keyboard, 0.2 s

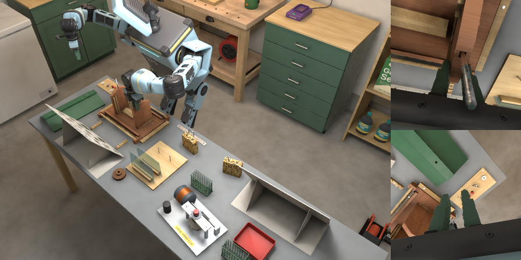R -736 1123 1732, 0 100 0, -26 0 97, 19. L -371 1268 1423, 0 100 0, 74 0 -67, 19. Base. Camera 1440, -2 72 70, 100 3 0

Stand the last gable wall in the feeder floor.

L> f1 z15
